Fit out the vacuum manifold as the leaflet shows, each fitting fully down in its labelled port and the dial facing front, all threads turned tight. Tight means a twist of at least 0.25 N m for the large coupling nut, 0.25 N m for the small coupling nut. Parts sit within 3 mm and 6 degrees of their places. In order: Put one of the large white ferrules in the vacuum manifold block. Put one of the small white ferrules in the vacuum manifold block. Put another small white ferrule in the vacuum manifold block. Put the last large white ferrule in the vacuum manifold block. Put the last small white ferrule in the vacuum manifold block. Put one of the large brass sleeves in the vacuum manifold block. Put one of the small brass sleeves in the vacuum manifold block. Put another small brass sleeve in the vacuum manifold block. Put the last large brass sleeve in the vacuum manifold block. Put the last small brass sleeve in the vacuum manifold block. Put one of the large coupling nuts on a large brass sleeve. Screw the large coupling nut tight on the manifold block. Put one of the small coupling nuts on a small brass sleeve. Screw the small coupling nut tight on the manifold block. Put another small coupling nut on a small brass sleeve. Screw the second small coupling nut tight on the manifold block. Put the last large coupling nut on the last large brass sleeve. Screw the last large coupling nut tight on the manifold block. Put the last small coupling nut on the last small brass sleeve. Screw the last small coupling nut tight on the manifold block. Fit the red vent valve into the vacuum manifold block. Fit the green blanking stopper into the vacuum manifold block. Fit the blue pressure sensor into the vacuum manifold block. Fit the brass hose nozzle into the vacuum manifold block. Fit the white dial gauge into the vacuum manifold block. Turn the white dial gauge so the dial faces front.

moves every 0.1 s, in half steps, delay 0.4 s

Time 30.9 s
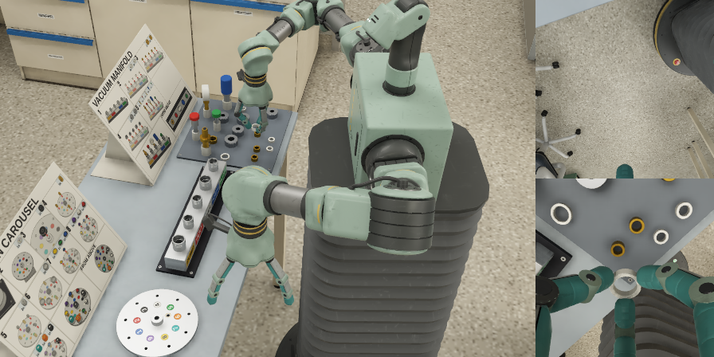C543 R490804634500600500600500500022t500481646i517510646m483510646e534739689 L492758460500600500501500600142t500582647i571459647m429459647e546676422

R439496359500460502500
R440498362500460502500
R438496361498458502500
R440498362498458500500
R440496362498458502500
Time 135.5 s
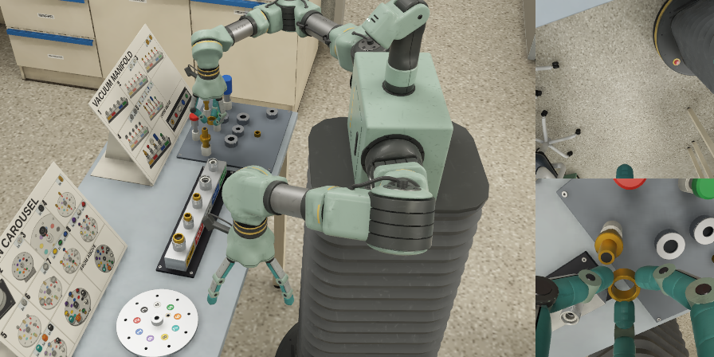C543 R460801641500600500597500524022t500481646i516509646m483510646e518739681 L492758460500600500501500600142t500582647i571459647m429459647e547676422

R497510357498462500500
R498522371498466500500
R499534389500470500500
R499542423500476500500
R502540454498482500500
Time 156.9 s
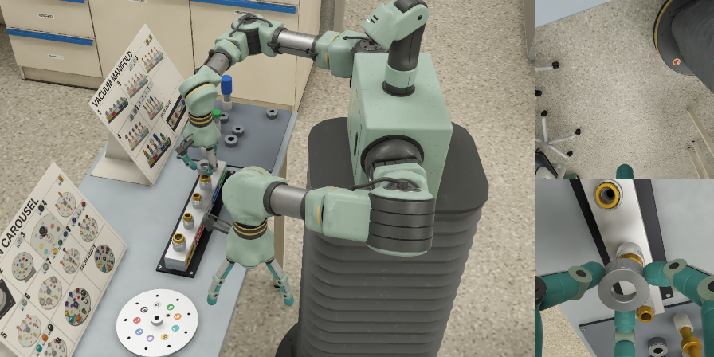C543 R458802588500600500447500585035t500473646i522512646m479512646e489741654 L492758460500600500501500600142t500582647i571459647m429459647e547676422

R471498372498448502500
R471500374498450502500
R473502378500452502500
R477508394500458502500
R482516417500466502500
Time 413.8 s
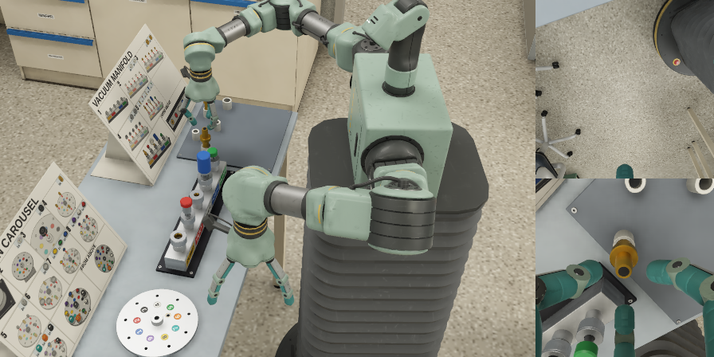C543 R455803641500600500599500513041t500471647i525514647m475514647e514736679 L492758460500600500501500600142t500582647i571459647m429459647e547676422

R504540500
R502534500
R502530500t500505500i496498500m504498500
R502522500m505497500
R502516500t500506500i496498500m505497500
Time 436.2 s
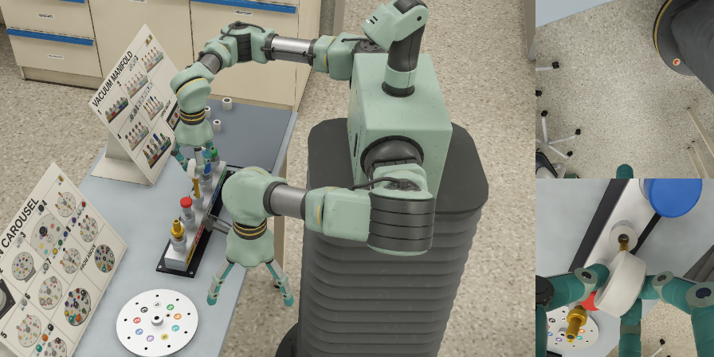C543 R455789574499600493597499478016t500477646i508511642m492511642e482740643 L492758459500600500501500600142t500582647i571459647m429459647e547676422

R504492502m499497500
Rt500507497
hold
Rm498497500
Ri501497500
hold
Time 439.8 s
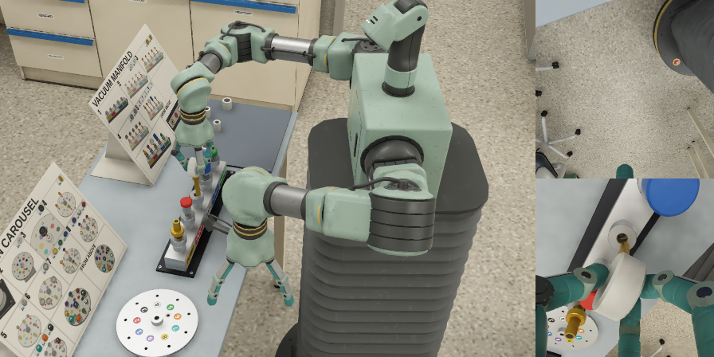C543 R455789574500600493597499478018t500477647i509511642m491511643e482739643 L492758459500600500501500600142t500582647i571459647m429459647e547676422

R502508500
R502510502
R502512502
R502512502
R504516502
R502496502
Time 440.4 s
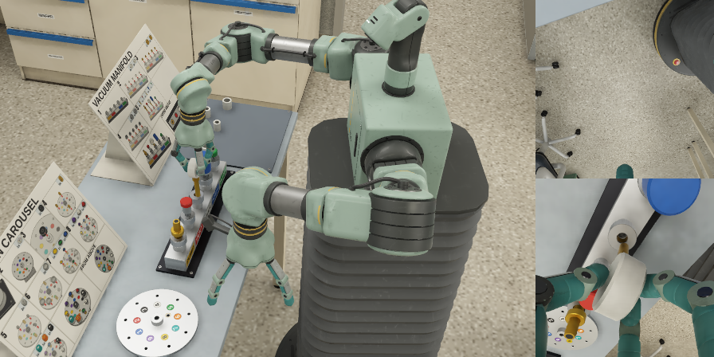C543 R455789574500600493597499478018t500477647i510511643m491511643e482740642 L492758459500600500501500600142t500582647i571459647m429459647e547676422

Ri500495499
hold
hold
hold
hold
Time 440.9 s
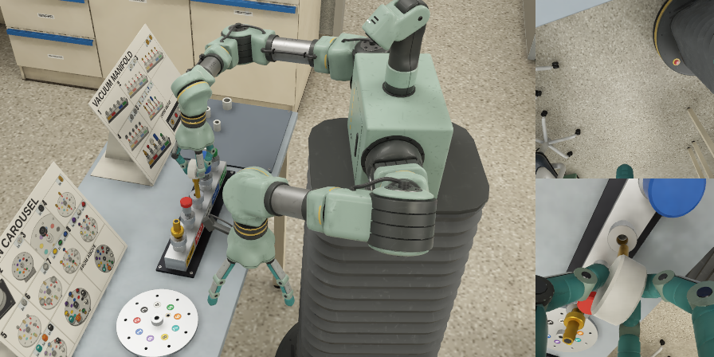C543 R455791574499600493597499478018t500477646i510511643m491511643e483741642 L492758459500600500501500600142t500582647i571459647m429459647e547676422

R504496502
R504500502
R502504502
R502506502
R502508502
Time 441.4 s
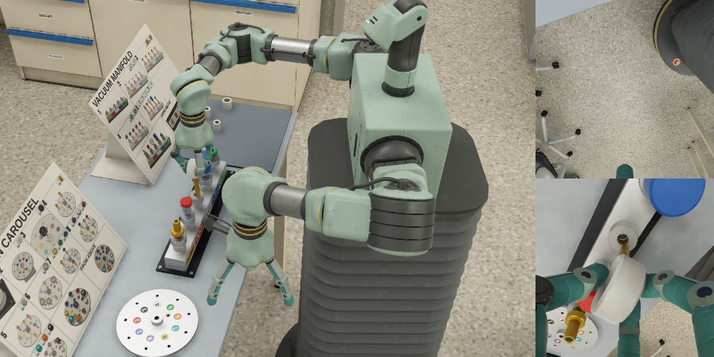C543 R455791574500600493597499478018t500477647i510511643m491510643e482740642 L492758459500600500501500600142t500582647i571459647m429459647e547676422

R504508502
Rt500509496
R504506502m500496499
R502504502t500510496i499495499
R502500502t500511496i498494498m502495499
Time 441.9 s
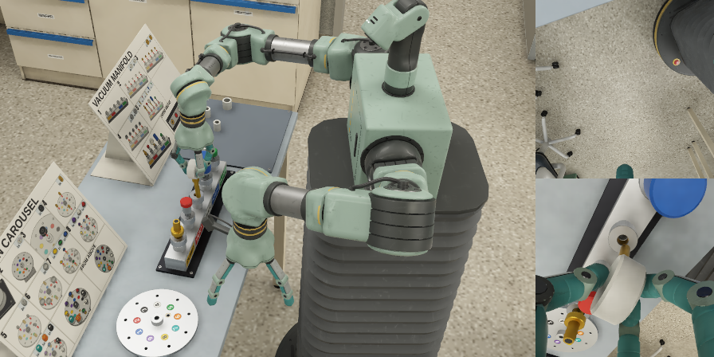C543 R455791574500600493597499478018t500477647i510511643m491510643e482741642 L492758459500600500501500600142t500582647i571459647m429459647e547676422

Rt500512495i496493497m503494498
Rm504493498
R504498502i497493497m504492497
R502498502m503493497
R502498502
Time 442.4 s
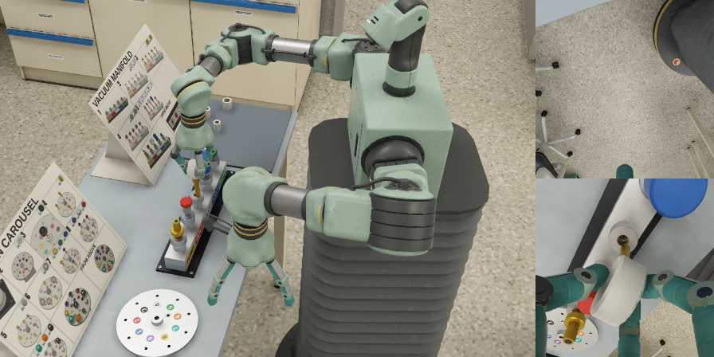C543 R455791574499600493597499478017t500477646i509511642m491511642e482741642 L492758459500600500501500600142t500582647i571459647m429459647e547676422

R503496504i498494498
R503498504
R503500504
R502502502
R502504502
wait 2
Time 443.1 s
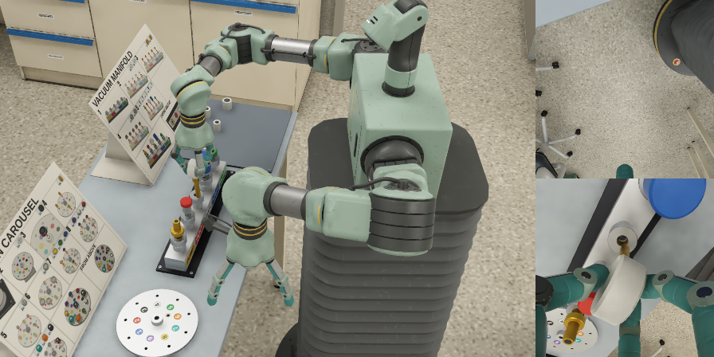C543 R455791574500600493597499478017t500477646i509510642m492510642e483741642 L492758459500600500501500600142t500582647i571459647m429459647e547676422

R502502500
R506500501
hold
R506498503
R504496500
R504498499
R504496499
R502496498
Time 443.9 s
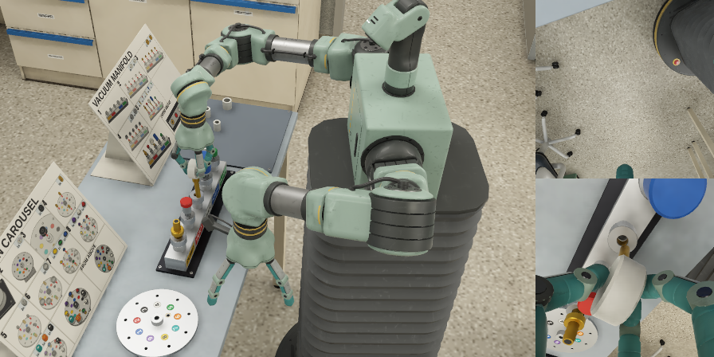C543 R455791574500600493597499478017t500478646i509510642m492510642e483741643 L492758459500600500501500600142t500582647i571459647m429459647e547676422

R502498498
R500500500
R502502500
R502504502
hold
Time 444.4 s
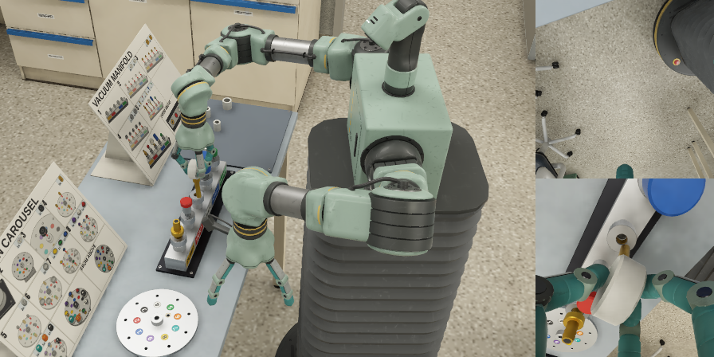C543 R456791574500600493597499478017t500477646i509510642m492510642e482741642 L492758459500600500501500600142t500582647i571459647m429459647e547676422

R502504502
hold
R500500504
hold
R501502504
R502504502
hold
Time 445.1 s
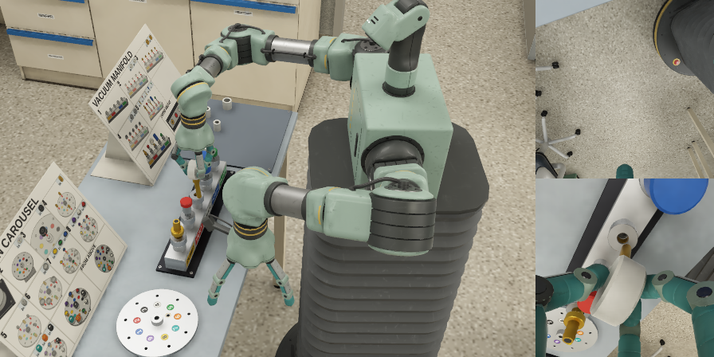C543 R455791573499600493597499478017t500477646i509510642m492510642e482741642 L492758459500600500501500600142t500582647i571459647m429459647e547676422

R504506502
R502504502
R500502504
Ri497493498
R501502504
R503504504
hold
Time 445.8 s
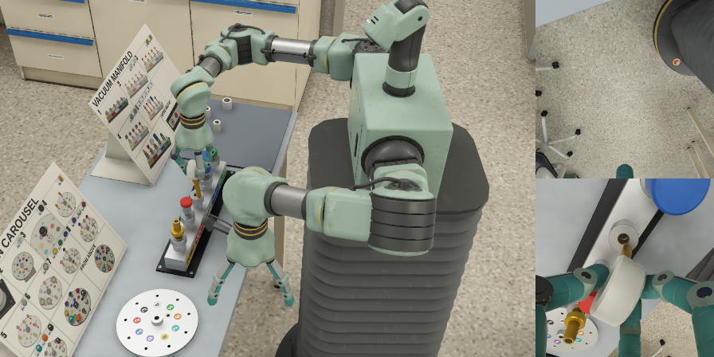C543 R455792573499600493597499478017t500477646i509510642m492511642e482741642 L492758459500600500501500600142t500582647i571459647m429459647e547676422

hold
R501502504
R501500504
hold
R503502504i498493498m501493498
R503504504
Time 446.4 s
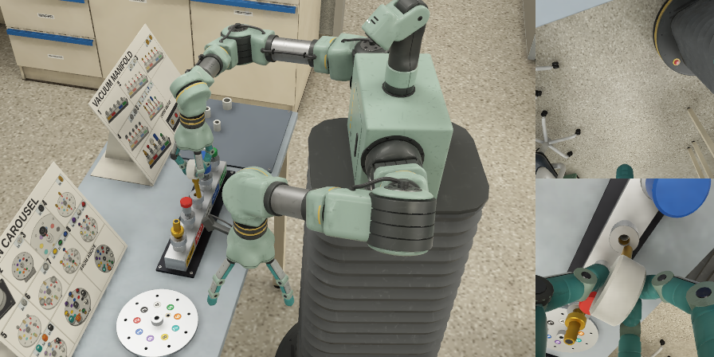C543 R455792574500600493597499478017t500477646i509510642m492511642e482741642 L492758459500600500501500600142t500582647i571459647m429459647e547676422

hold
R504506502
R503502504
hold
hold
R501504504
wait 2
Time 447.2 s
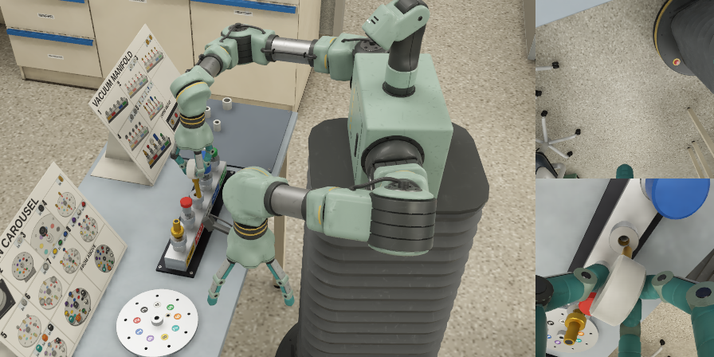C543 R455792574500600493597499478017t500477646i509510642m492511642e482741642 L492758459500600500501500600142t500582647i571459647m429459647e547676422

R503502504
R505500505
hold
R504502502
R504504502
hold
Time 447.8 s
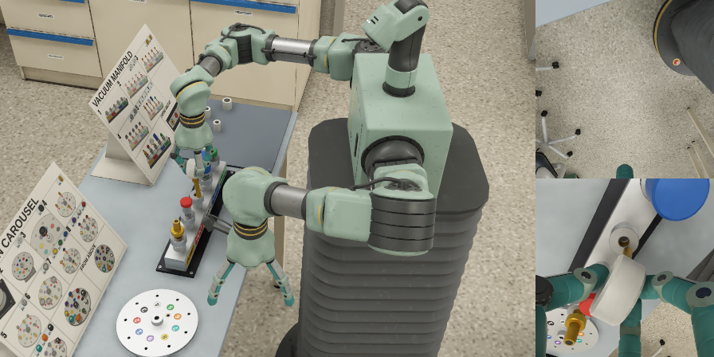C543 R455792574500600493597499478017t500477646i509510642m492511642e483741643 L492758459500600500501500600142t500582647i571459647m429459647e547676422

R504506502
R506504503
R507502505m501492499
hold
R506500503
R506498501
hold
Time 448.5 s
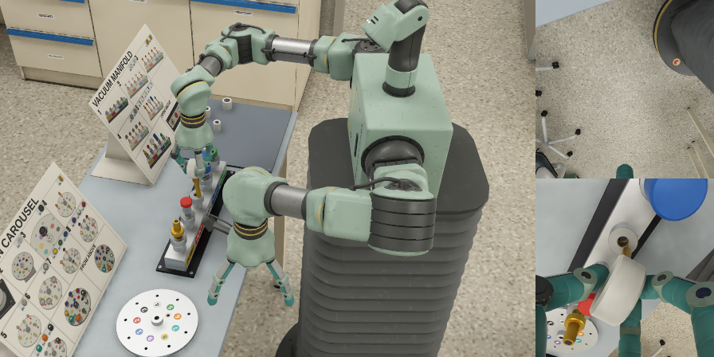C543 R455792574499600493597499478017t500477646i509510642m492511642e483741643 L492758459500600500501500600142t500582647i571459647m429459647e547676422

R508498499t500511496i499493498m499493499
R506496497t500510496i500493498
R504500499
R502502500i500494498m499493499
Rt500510496
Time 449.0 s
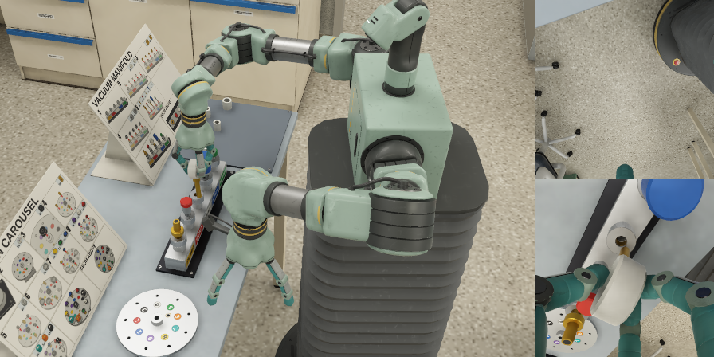C543 R456792574499600493597499478016t500477646i509510642m492510642e483741643 L492758459500600500501500600142t500582647i571459647m429459647e547676422

R502504502
Ri500495499m501494498
R502502502
R502498500t500511496i499494499
R502500500
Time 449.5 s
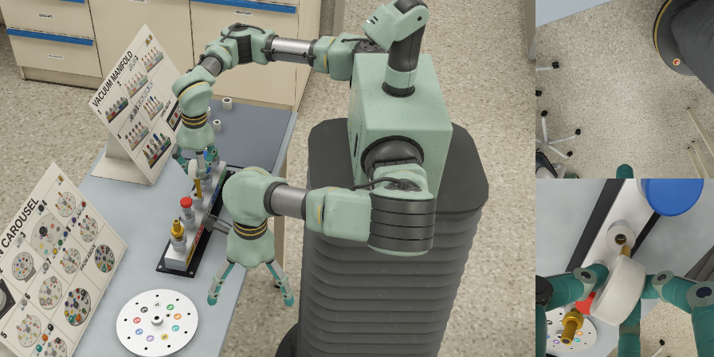C543 R456792574499600493597499478017t500477646i509510642m492510642e483741643 L492758459500600500501500600142t500582647i571459647m429459647e547676422

R502498500i498494498m502493498
R502496500
R502498500i499494498m501494498
R500496500
R498496500
R498498500t500510496i500495499m500494499
R500500500
R502504500
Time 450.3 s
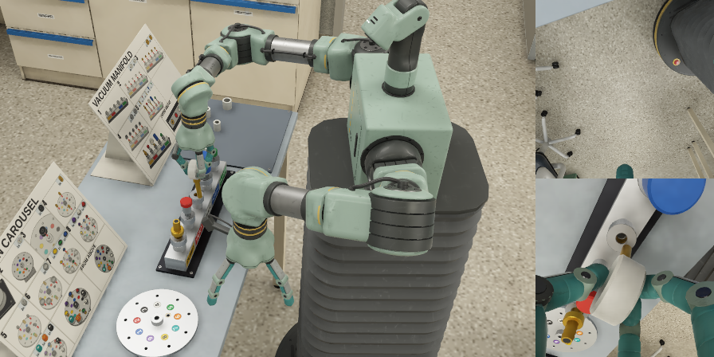C543 R456791573500600493597499478017t500477646i509510642m492510642e482741642 L492758459500600500501500600142t500582647i571459647m429459647e547676422

hold
R502504502
R503504504
R501502504
R500500504
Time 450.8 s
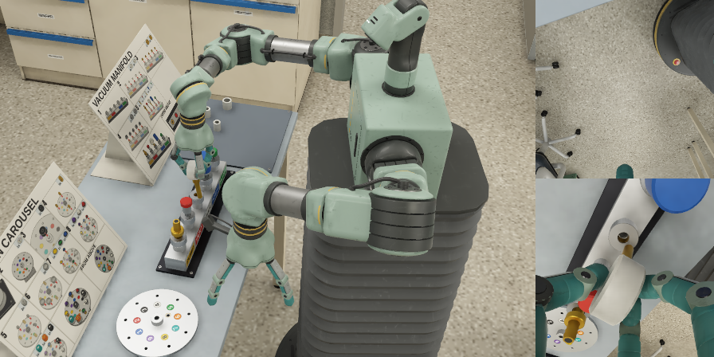C543 R455792573500600493597499478017t500477646i509510642m492510642e482741642 L492758459500600500501500600142t500582647i571459647m429459647e547676422

R500500502
R502502502
R502504502
hold
R504506502
R502504502
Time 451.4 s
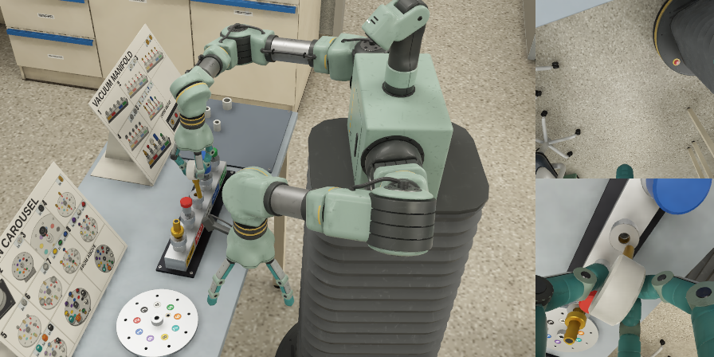C543 R455792573500600493597499478017t500477646i509510642m492510642e482741642 L492758459500600500501500600142t500582647i571459647m429459647e547676422

R501502504
hold
hold
R503504504
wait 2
R501502504
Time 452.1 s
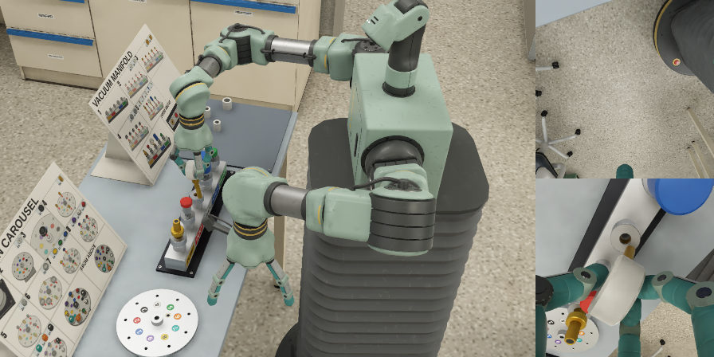C543 R455792573500600493597499478017t500477646i509510642m492510642e482741642 L492758459500600500501500600142t500582647i571459647m429459647e547676422

R501500504
R501502504
R503504504
hold
R503506504
hold
R501502504
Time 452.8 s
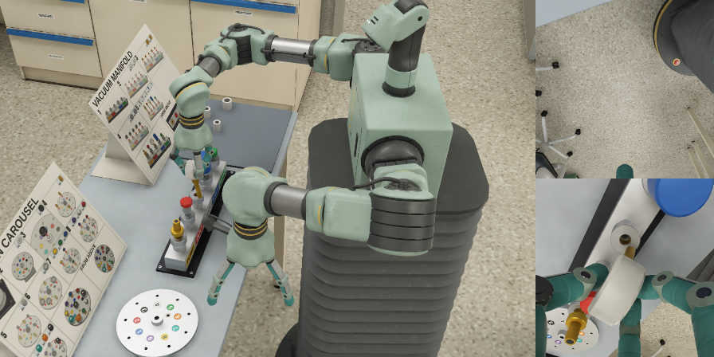C543 R454792573500600493597499478017t500477646i509510642m492510642e482741642 L492758459500600500501500600142t500582647i571459647m429459647e547676422

hold
R503502504
R503504504
hold
hold
R503504504
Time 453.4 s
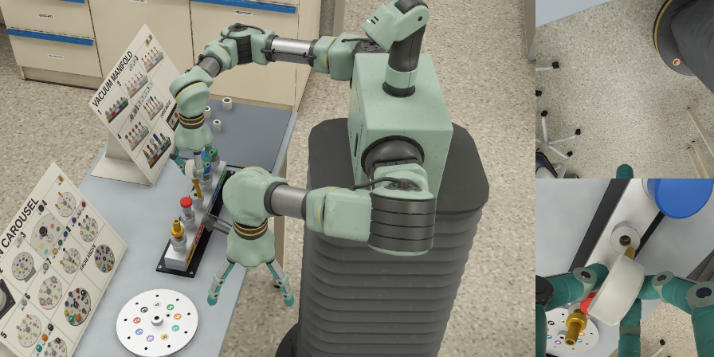C543 R454792574500600493597499478017t500477646i509510642m492510642e482741642 L492758459500600500501500600142t500582647i571459647m429459647e547676422

R503502506
hold
R503502504
R504504502
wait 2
R505502505
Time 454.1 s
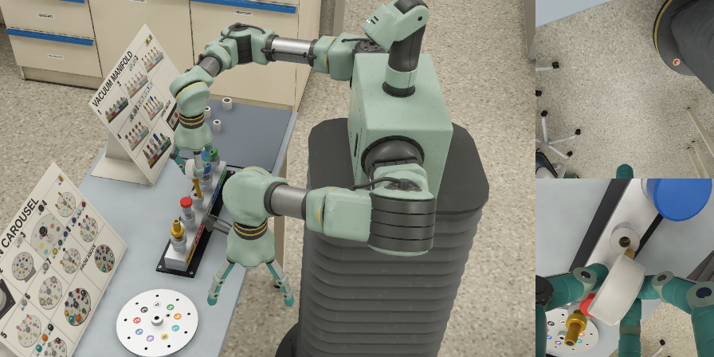C543 R454792574500600493597499478017t500477646i509510642m492510642e483741642 L492758459500600500501500600142t500582647i571459647m429459647e547676422

R503502504
hold
hold
R503504504
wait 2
R505502505
hold
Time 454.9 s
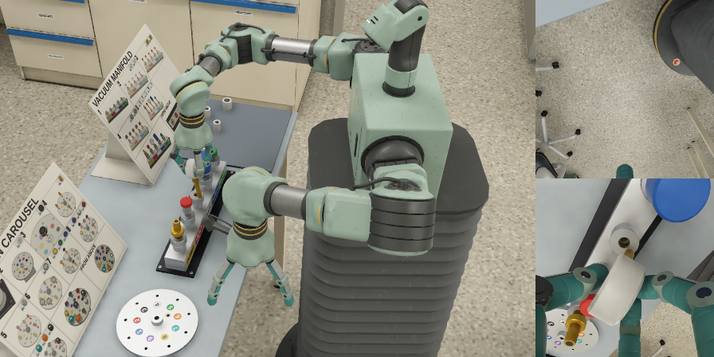C543 R455792574500600493597499478017t500477646i509510642m492510642e483741643 L492758459500600500501500600142t500582647i571459647m429459647e547676422

hold
hold
R504504502
R504506502
R506504503
R508502503
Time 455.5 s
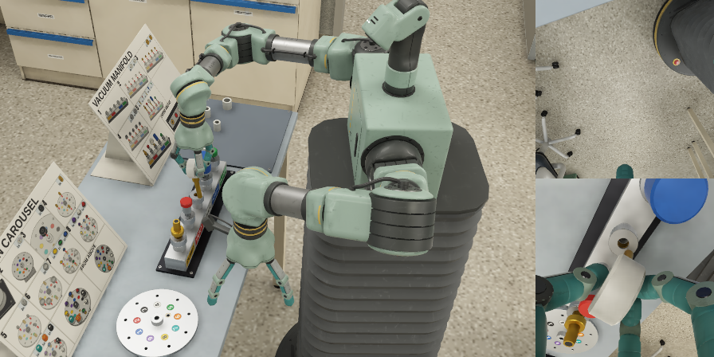C543 R455792575500600493597499478017t500477646i509510642m492510642e483741643 L492758459500600500501500600142t500582647i571459647m429459647e547676422

R506502503
hold
R504504502
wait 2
R506502503
R508500501
R508500503
R508498501
hold
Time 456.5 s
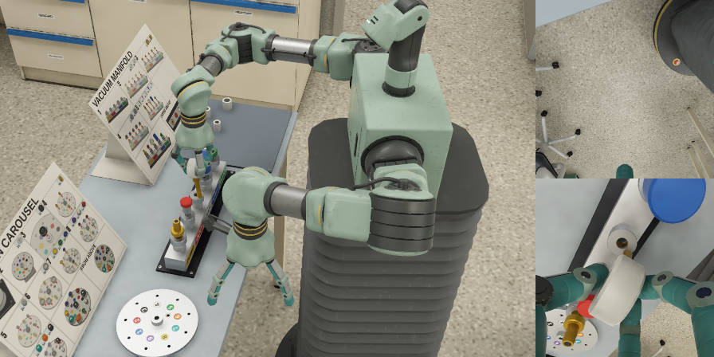C543 R455792575499600493597499478017t500477646i509510642m492510642e483741643 L492758459500600500501500600142t500582647i571459647m429459647e547676422

R506498499
R506496499
R504496497
R504500499
R502502500
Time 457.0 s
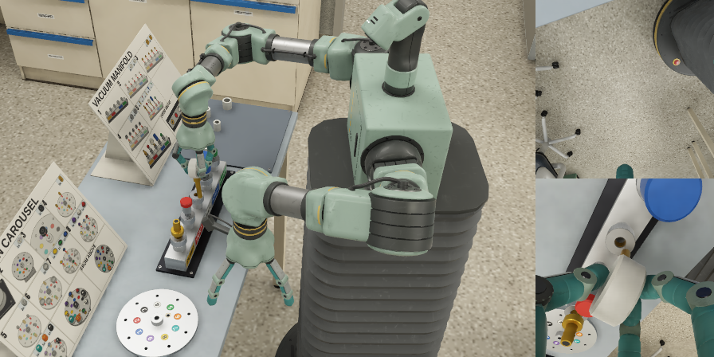C543 R456792575499600493597499478017t500477646i509510642m492510642e483741643 L492758459500600500501500600142t500582647i571459647m429459647e547676422

hold
R501504504
hold
R502502502
R502500500
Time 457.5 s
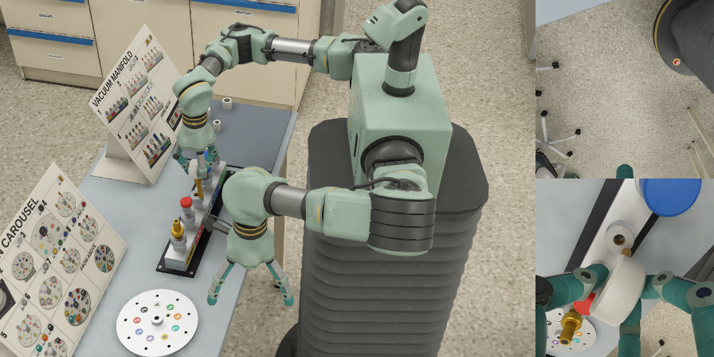C543 R456792574500600493597499478017t500477646i509511642m492511643e483741643 L492758459500600500501500600142t500582647i571459647m429459647e547676422

hold
R504498500
R502496500
hold
R502496500
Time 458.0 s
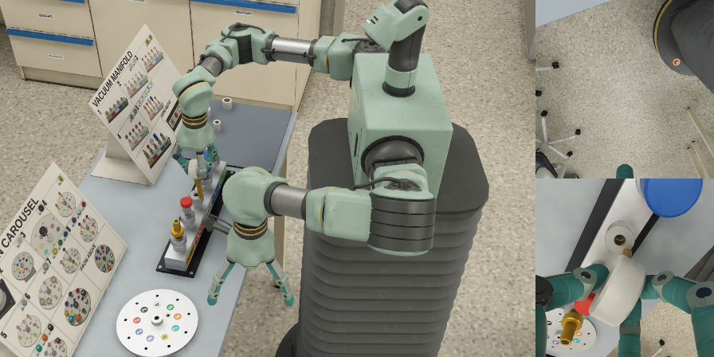C543 R456792574500600493597499478017t500477646i509510642m492511642e483741643 L492758459500600500501500600142t500582647i571459647m429459647e547676422

hold
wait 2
R502500500
R502504500
R502506502
R504508502
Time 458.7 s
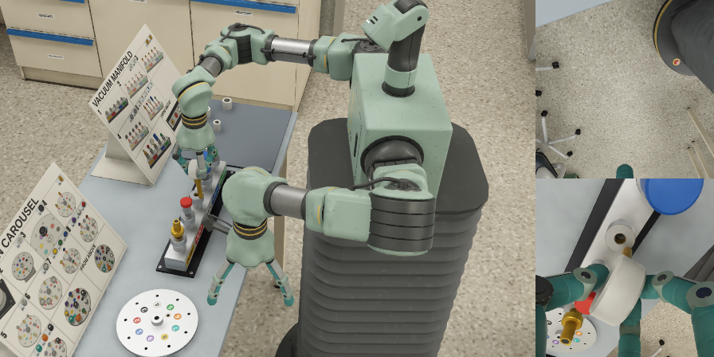C543 R456792573500600493597499478017t500477646i509511642m492511643e482741642 L492758459500600500501500600142t500582647i571459647m429459647e547676422

R504506502
hold
R501502504
R502500502t500511496i499494499m501493498
R504500502
R502498500
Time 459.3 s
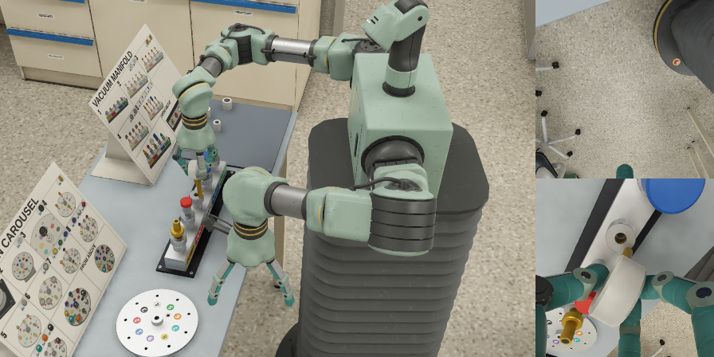C543 R456792573499600493597499478017t500477646i509510642m492510642e482741642 L492758459500600500501500600142t500582647i571459647m429459647e547676422

R502498502
hold
R501496506t500510496i500495499m500494499
R503498506
R503500504
R504502500
Rt500509496i501495499
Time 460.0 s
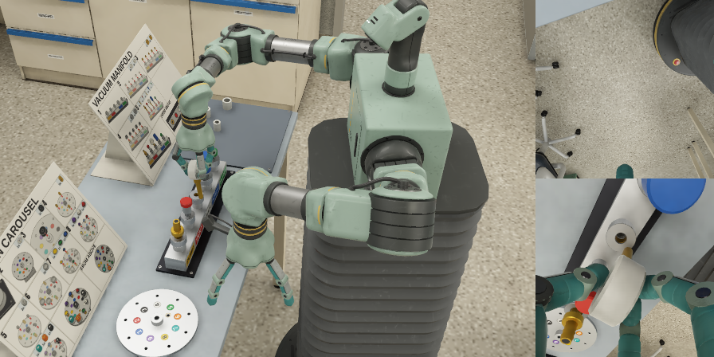C543 R456792573500600493597499478017t500477646i509510642m492510642e482741642 L492758459500600500501500600142t500582647i571459647m429459647e547676422

R502504500
hold
R502502502t500510496i500495499
R506498503t500512496i498494499m502493498
R506500503t500513495i497493498m503492497
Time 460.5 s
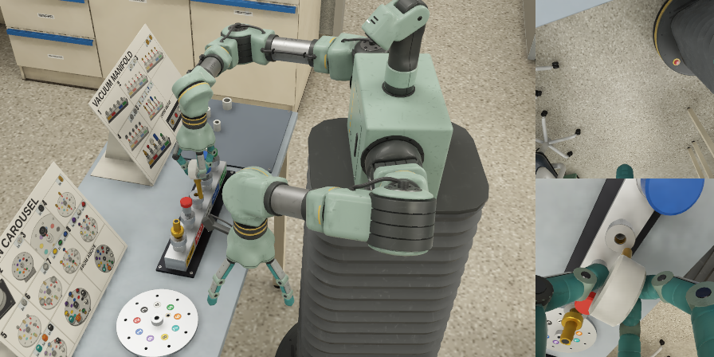C543 R456792573500600493597499478017t500477646i509510642m492510642e482741642 L492758459500600500501500600142t500582647i571459647m429459647e547676422

R506498501
R504498499t500512495i498494497m502493497
Rt500511496i499494498m501493498
R502496498t500510496i500495499m501494499
Rm500494499
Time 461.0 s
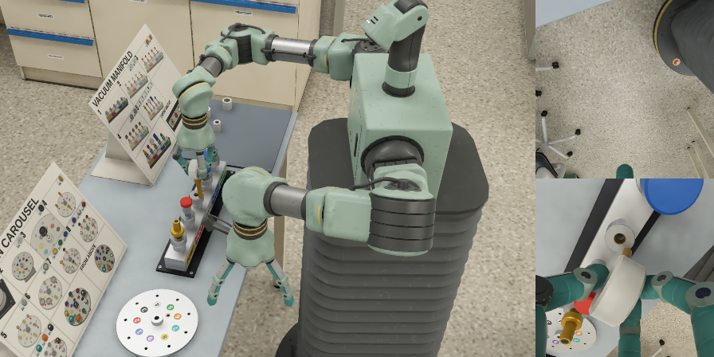C543 R456792573500600493597499478017t500477646i509510642m492510642e483741642 L492758459500600500501500600142t500582647i571459647m429459647e547676422

R502498498
R502500500i500495499
R502502500
R502504502
Ri501495499
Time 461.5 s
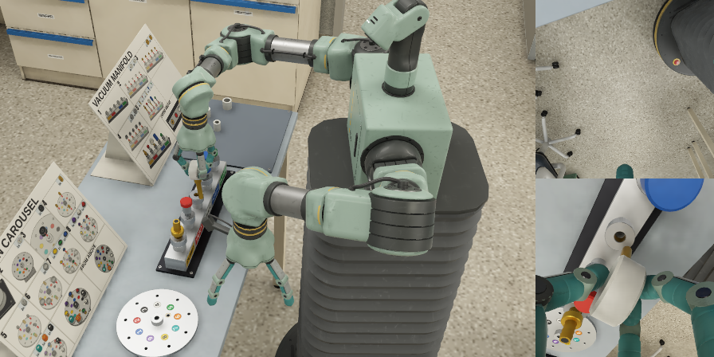C543 R456792573500600493597499478017t500477646i509510642m492510643e482741642 L492758459500600500501500600142t500582647i571459647m429459647e547676422

hold
R501502504
R500500504i500495499
R498500504i500494499m501494498
R500498504t500511496i499494499
R500496504
R501498504m501493498
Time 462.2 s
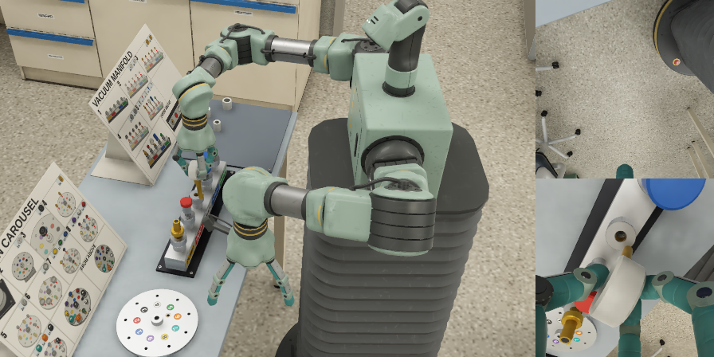C543 R456792573499600493597499478017t500477646i509511642m492510643e482741642 L492758459500600500501500600142t500582647i571459647m429459647e547676422

R501498504
R501496506
R501498504t500510496i501495499m500494499
R500500502
R502502502t500509496
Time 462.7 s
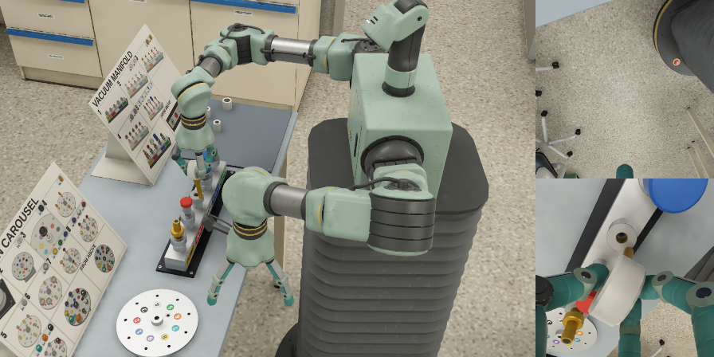C543 R456792573500600493597499478017t500477646i509510642m492511642e482741642 L492758459500600500501500600142t500582647i571459647m429459647e547676422

R502504502m499495499
Ri501495500m500494499
R502504500t500510496i500495499
R504502502t500512496i498494499m502493498
R503500504t500512495i498493498m503493497
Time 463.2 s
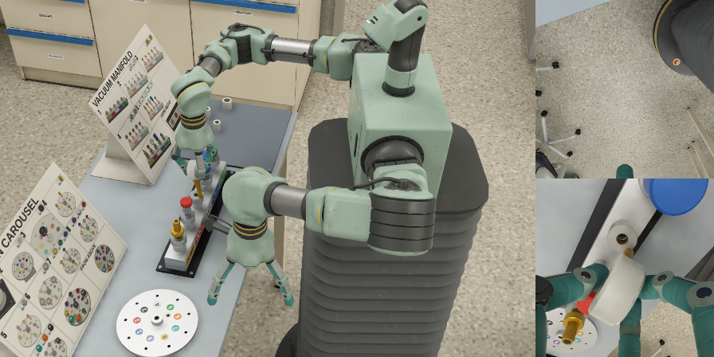C543 R455792573500600493597499478017t500477646i509510642m492511642e482741642 L492758459500600500501500600142t500582647i571459647m429459647e547676422

hold
Rm502493498
R502502502i499494498
R502504502
hold
R504504502
